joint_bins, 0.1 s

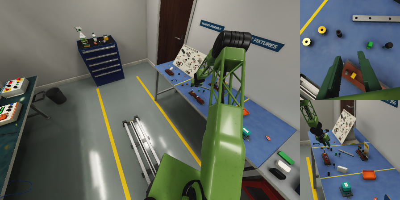R joints -11 58 93 -107 7 -77, 1042 167 91, 52 -2 -85, 19 -97 13, 33. Torso joints 816. Base. Camera 9 230 892, 58 29 -76, 45 -89 0

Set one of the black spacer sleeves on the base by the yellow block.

127 129 127 128 131 131 80 128 128 128 128
